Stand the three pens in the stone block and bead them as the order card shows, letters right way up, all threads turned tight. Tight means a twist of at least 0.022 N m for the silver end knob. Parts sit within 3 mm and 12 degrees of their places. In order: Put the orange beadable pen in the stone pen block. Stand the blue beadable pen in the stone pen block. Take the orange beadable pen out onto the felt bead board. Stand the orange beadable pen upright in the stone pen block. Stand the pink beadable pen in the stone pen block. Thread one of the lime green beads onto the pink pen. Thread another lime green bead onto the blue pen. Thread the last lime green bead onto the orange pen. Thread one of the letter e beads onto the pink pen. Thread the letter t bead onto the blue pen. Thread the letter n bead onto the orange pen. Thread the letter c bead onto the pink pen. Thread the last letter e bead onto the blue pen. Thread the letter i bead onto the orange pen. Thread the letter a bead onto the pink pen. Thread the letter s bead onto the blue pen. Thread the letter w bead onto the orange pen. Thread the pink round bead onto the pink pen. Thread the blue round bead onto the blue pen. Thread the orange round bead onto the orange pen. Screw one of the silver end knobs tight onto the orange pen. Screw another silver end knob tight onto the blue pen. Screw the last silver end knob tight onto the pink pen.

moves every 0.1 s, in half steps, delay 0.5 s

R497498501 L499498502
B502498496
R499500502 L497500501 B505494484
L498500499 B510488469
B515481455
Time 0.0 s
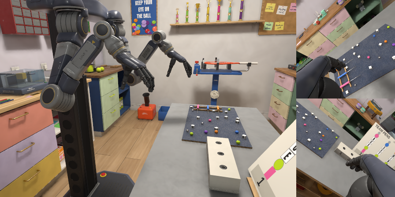C516 R486541429500600500597500476096t515488623i521606624m504606625r487607622l472604602e412548418 L538543512500600500403500524096t515512623i521394624m504394625r487393622l472396602e472552546

B520476444
B522473436
B523471431
B523471429
B522472432
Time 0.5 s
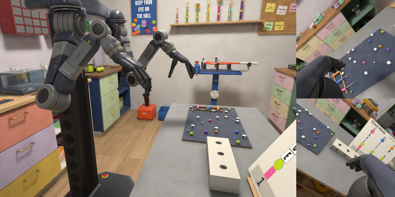C516 R482541421500600499595500470096t515488623i521606624m504606625r487607622l472604602e410548415 L540543501500600500405500530096t515512623i521394624m504394625r487393622l472396602e476552540

B520474438
B517478448
B513484460
B508490475
B503496490
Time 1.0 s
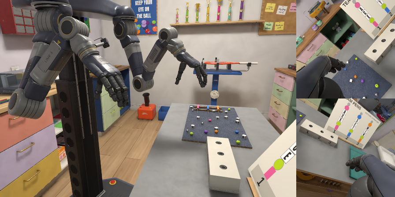C516 R465542387500600500584500447096t515488623i521606624m504606625r487607622l472604602e394548401 L542543450500600500415499553096t515512623i521394624m504394625r487393622l472396602e489552506

hold
hold
hold
hold
hold
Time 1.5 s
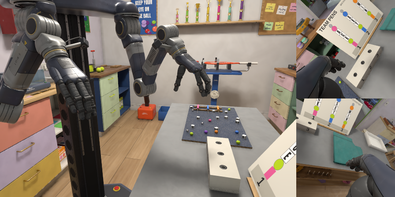C516 R450542369500600501575500434096t515488623i521606624m504606625r487607622l472604602e380548394 L535543419500600501424499566096t515512623i521394624m504394625r487393622l472396602e492552480

hold
hold
hold
Lm500501500
Li498500500m500515500r500508501l500501501
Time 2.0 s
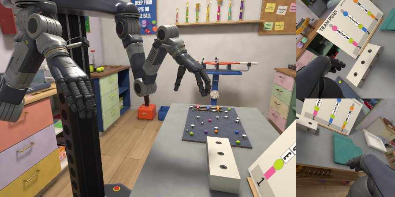C516 R451541370500600500575500434096t515488623i521606624m504606625r487607622l472604602e380548394 L535543421500600500424499565096t515512623i521394624m504394625r487393622l472396602e492552480

Li496500500m500547485r500538496l502520507
Li495500500m501554465r502562471l505552498
Lm502539454r503551451l507561471
Li498500500m502515466r503523453l505538452
Ll502511465
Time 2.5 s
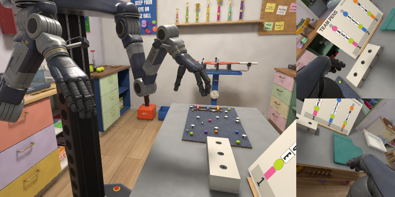C516 R451541370500600500575500434096t515488623i521606624m504606625r487607622l472604602e380548394 L535543421500600500424500565096t515512623i521394624m504395625r487394622l472396602e492552480

Ll500499484
Lr500500498l501500497
L504500509t500492501i500508501r500500499l500500497
L511500522504498497500t500488502i500511502
L523500539506496497500t500487501i500513501
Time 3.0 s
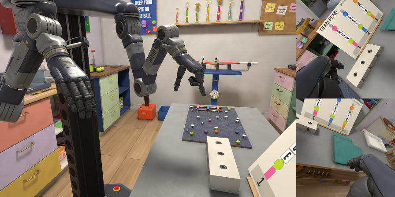C516 R451541370500600500575500434096t515488623i521606624m504606625r487607622l472604602e380548394 L535543421500600500424500565072t515512623i515395624m506456577r490460571l479462568e492552480

L533502553509494496500t500488500i500513500
L542506567512492495500t500490500i500511500
L550510578513492493500t500489500i500511500
L554514582514490491500t500489500i500512500
L555518585514490491500t500491500i500512500
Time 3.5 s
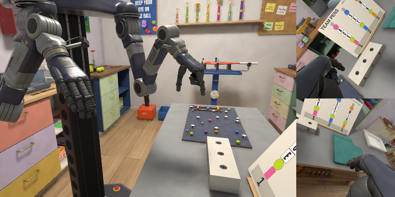C516 R451541370500600500575500434096t515488623i521606624m504606625r487607622l472604602e380548394 L537543423501600502424499565058t515503625i515404625m506456574r490460566l478461560e492552481

L555522585515490492500t500491500i500512500
L554524582516490490500t500491500i500505500
L552528581516490490500t500498500
L552532581515490492500t500489498i501514497m500500499r500500499l501499499
L550534581514490491500t500497500i500502500m499500500r499500500l501500500
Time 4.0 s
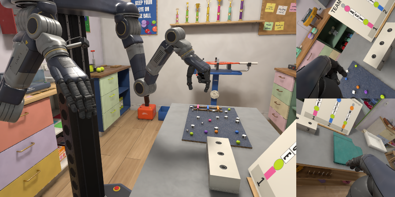C516 R451541370500600500575500434096t515488623i521606624m504606625r487607622l472604602e380548394 L551546444506599514419497558030t515485625i515424626m506456574r490460566l478461559e492553486

L550536581515490490500t501490498i501508498m500500499r500500499
L551540579516492490500t500501500i499495501m500500501r500500501l500500501
L550542578515492492500
L550542578514490491500
L550544576514490491500
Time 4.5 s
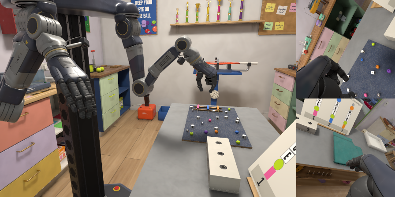C516 R451541370500600500575500434096t515488623i521606624m504606625r487607622l472604602e380548394 L566554467511595529413495550010t515473624i516439624m506456574r490460566l479461559e489555492

L550544576515490490500i500499500r500500499
L550544576515490490500
L549546575514490491500
L547546574514492491500
L544550566515492490500
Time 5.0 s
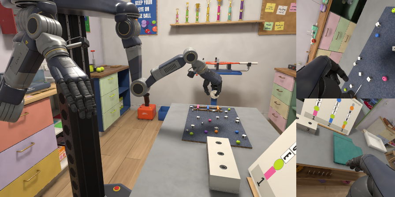C516 R451541370500600500575500434096t515488623i521606624m504606625r487607622l472604602e380548394 L580565489515589543409495541012t515473624i515435625m506456575r490460567l479461560e486556496

L538552556514492491500
L528552542511494492500
L519548528508496493500
L512538515505496494500
L507524508505496496500
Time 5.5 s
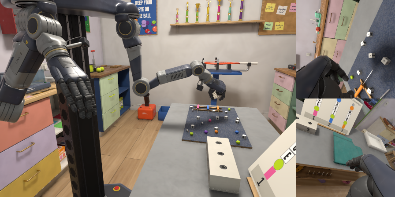C516 R451541370500600500575500434096t515488623i521606624m504606625r487607622l472604602e380548394 L594578510516581556405497532013t515473624i515434625m506456575r490460566l479461560e487555497

L503514504
L501506503
L499502502
L499500502
hold
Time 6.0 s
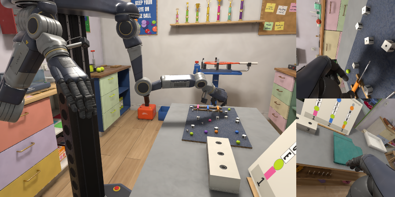C516 R451541370500600500575500434096t515488623i521606624m504606625r487607622l472604602e380548394 L600591519517575564404500527013t515473624i515434625m506456575r490460566l479461560e489555497

hold
hold
hold
L497498501
hold
L497498501
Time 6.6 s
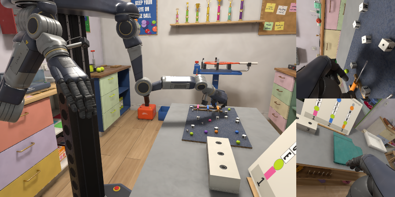C516 R451541370500600500575500434096t515488623i521606624m504606625r487607622l472604602e380548394 L601592520518575564403500526013t515473624i515434625m506456575r490460566l479461560e490555497

hold
L497498501
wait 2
L500502504
L503508508
L504512513
L503514515
L502514513
L501512512
L500508509
L499506506
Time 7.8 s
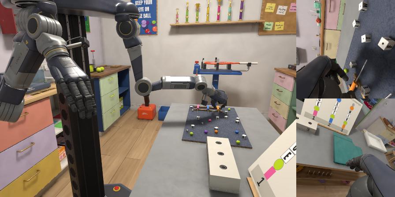C516 R451541370500600500575500434096t515488623i521606624m504606625r487607622l472604602e380548394 L601593521518575564404500526013t515473624i515434625m506456575r490460566l479461560e490555497

L500502504
hold
hold
Lt500497500i500504500
Lt500496500
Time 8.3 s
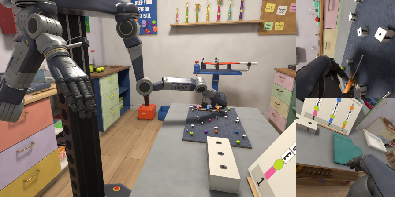C516 R451541370500600500575500434096t515488623i521606624m504606625r487607622l472604602e380548394 L602597524517575564404500526013t515473624i515434625m506456575r490460566l479461560e491555497

Li500505500
Lt500497500i501505500
Lt500497500i501505500
Lt500497500i501505500
Lt500497500i500505500
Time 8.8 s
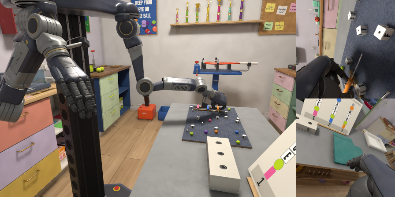C516 R451541370500600500575500434096t515488623i521606624m504606625r487607622l472604602e380548394 L602597524517575564403500526010t515471624i515436625m506456575r490460566l479461560e491555497

Lt500497500i500501500
Li500504498m500500499l500500499
Lt500493498i501508497m500500497r500500497l500500498
Li502509497l501500497
Lt501492497i502510497m500500497r500500497
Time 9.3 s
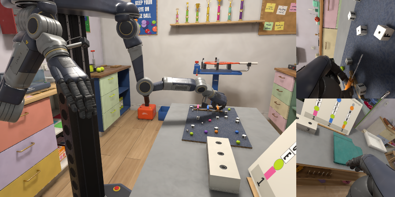C516 R451541370500600500575500434096t515488623i521606624m504606625r487607622l472604602e380548394 L602597524517575564404500526002t515467624i516443626m506456575r490460566l479461560e491555497

Lm500500497r500500497l501499497
Li501509497m500500497r500500497
Lm500500497r500500497l500500498
L497496501m500500497r500500497l500500498
L497484501
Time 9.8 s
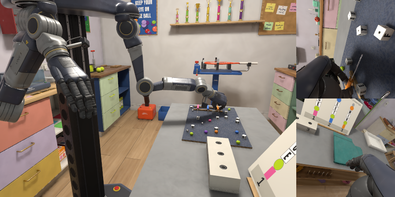C516 R451541370500600500575500434096t515488623i521606624m504606625r487607622l472604602e380548394 L602597524517575564403500526001t515466624i517444625m506456572r490460563l479461557e491555497

L496470498m500500497r500499498l500499498
L492454485500498500500
L488442467497498501500m500500497l500499498
L479448441487496500500m500499498r499499499
L470460419475494500500
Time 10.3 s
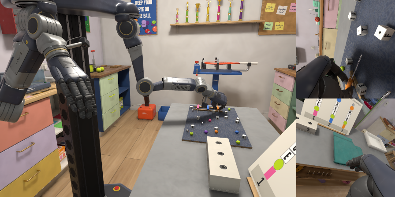C516 R451541370500600500575500434096t515488623i521606624m504606625r487607622l472604602e380548394 L602597524517575564404500526001t515466624i516445625m506456567r490460559l479460554e491555497

L467470408469492499500
L469476405469490499500m500500499r500498499l500499500
L467480404468490501500
L466478405468492501500
L468478406468492501500
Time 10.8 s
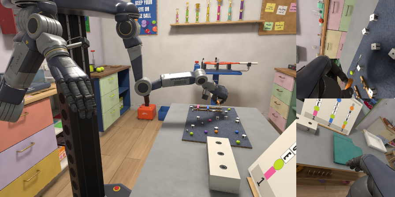C516 R451541370500600500575500434096t515488623i521606624m504606625r487607622l472604602e380548394 L598585514516579559403502524001t515466624i516445625m506455563r490459557l478459551e489555496

L468478406469492499500
L466480405469492499500
L466480405468492501500
L468480406468492501500
L467480408469492499500
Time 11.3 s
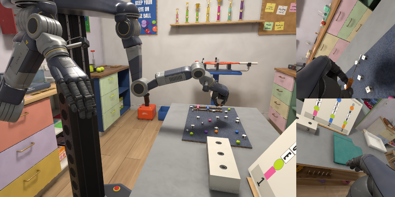C516 R451541370500600500575500434096t515488623i521606624m504606625r487607622l472604602e380548394 L590579487513593534401508514001t515466624i516445625m506455563r490457556l478458551e486556494

L465480407469492499500
L465482407468492501500
L468482406468492501500
L466484405469492499500
L466486405469492499500
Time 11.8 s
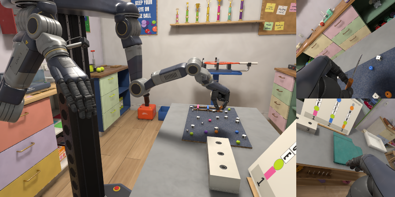C516 R451541370500600500575500434096t515488623i521606624m504606625r487607622l472604602e380548394 L581574459511599506401511504001t515466624i516445625m506455563r490457556l478458551e485556492

L465488407468492501500
L465488407468492501500
L466490405467492498500
L466494405467490498500
L466496405469490499500
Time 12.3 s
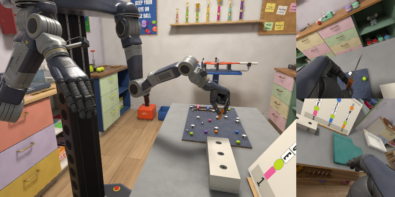C516 R451541370500600500575500434096t515488623i521606624m504606625r487607622l472604602e380548394 L572569431512597478401511492001t515466624i516445625m506455563r490457556l478458551e485555489

L466498405469492499500
L465500407468492501500
L468500415470492500500
L472502424473494500500
L478508439480496499500
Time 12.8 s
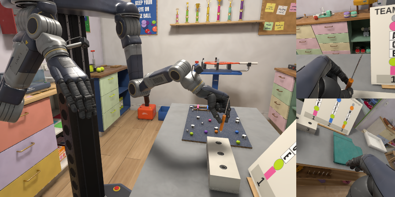C516 R451541370500600500575500434096t515488623i521606624m504606625r487607622l472604602e380548394 L563567404516586451402507481001t515466624i516445625m506455563r490457556l478458551e485554484

L483514455487496500500
L489516474493498501500
L495512488
L497508496
L498504499
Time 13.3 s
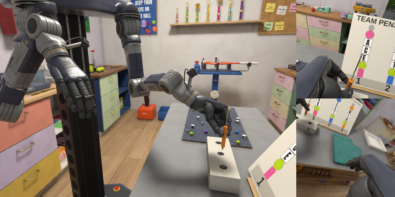C516 R451541370500600500575500434096t515488623i521606624m504606625r487607622l472604602e380548394 L554567379520570431404501473001t515466624i516445625m506455563r490457556l478458551e485552477

hold
hold
hold
hold
hold
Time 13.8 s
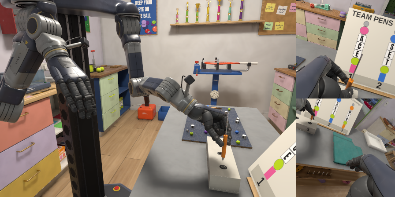C516 R451541370500600500575500434096t515488623i521606624m504606625r487607622l472604602e380548394 L552570373521567429404500472001t515466624i516445625m506455563r490457556l478458551e485551473

L502498505
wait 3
L501506503497500496500
L504516502495500493500
L505526498494500490500
L506532497492500489500
L503538499
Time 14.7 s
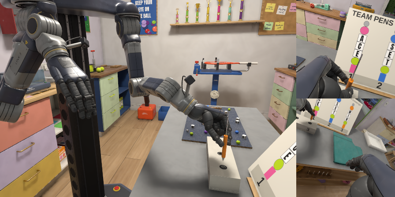C516 R451541370500600500575500434096t515488623i521606624m504606625r487607622l472604602e380548394 L553570373521567429404500472001t515466624i516445625m506455563r490457556l478458551e485551473

L499540502
L498542504
L498540504500500500500
L501534503
L501528503
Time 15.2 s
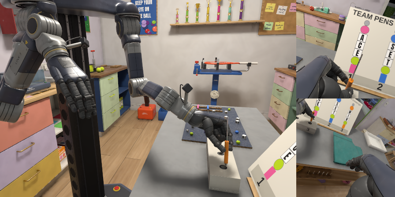C516 R451541370500600500575500434096t515488623i521606624m504606625r487607622l472604602e380548394 L554576372525562426404505472001t515466624i516445625m506455563r490457556l478458551e485551475

L499520502
L498512504
L498508504
L499508502t500494499i501506498
Lt500498500i500502500
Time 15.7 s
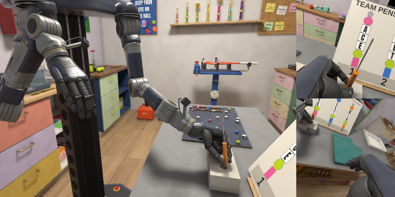C516 R450541370500600500575500434096t515488623i521606624m504606625r487607622l472604602e380548394 L554585372526561425404506472001t516466624i516445625m506455563r490457556l478458551e485551475

Lt500501500i500499500
Lt500502500i500498500
Lt500504500i500497500
Lt500505500i499495500
Lt499508500i499491500m500501505r500502503l500502504
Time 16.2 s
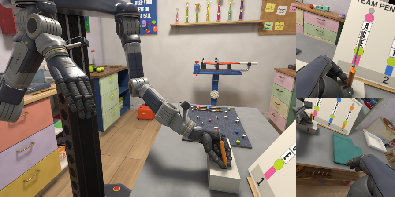C516 R450541370500600500575500434096t515488623i521606624m504606625r487607622l472604602e380548394 L554588372526562426404506472001t516466624i516445625m506455563r490457556l478458551e485551474

Lt499509500m500501504r500503504
Lt498508501m500501507r500500505l500502508
Lt498506501m500500504r500501503l500501508
Lm500499504r500500502l500501506
Lt498503500m500500502r500500502l499500506
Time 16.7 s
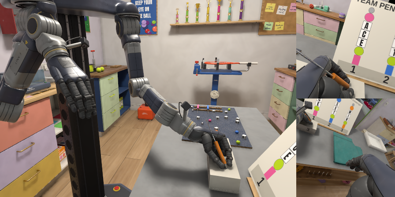C516 R450541370500600500575500434096t515488623i521606624m504606625r487607622l472604602e380548394 L554588372526562426404506472006t516469624i516441626m506455562r490457556l478458551e485551474

Lt498502500m500500502r500500502l499499506
Lm500500502r500500502
Lt498501500r500500502
Lm500500502r500501501
Lt498500500
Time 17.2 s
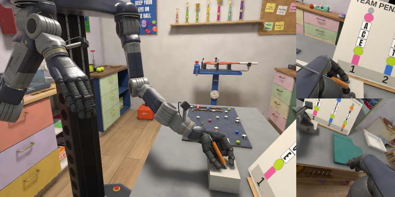C516 R450541370500600500575500434096t515488623i521606624m504606625r487607622l472604602e380548394 L554587372526562426404506472018t516477624i515434626m507456570r490459562l479462559e485551474

L503506508
L499500520l500499501
L493492535
L489480555t498499501l500500499
L488470570500500500500t500497500l500500498
R498498504 L498472587512502499500t501495500l500501497
L510478598525506500500l500500498
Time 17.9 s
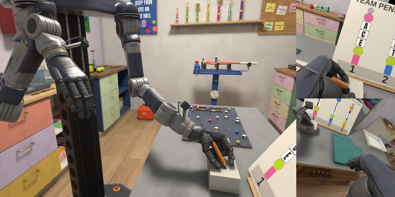C516 R450541370500600500575500434096t515488623i521606624m504606625r487607622l472604602e380548394 L554587371526562426404506472017t515477624i515434626m507456574r490460566l479461564e485551474

L520488603531508501500t501498500l500500498
L527494604533508502500
L529496603535508502500
L528496602535508502500
L526496602536508501500
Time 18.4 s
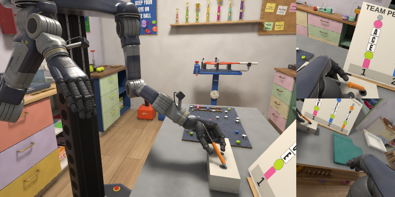C516 R450541370500600500575500434096t515488623i521606624m504606625r487607622l472604602e380548394 L552583387525565428404507473015t514475625i515434626m507456574r490460566l479461562e479556488

L528496602536508501500
L529498601536508501500
L529498601536508501500
L528498602536508501500
L526498602536508501500
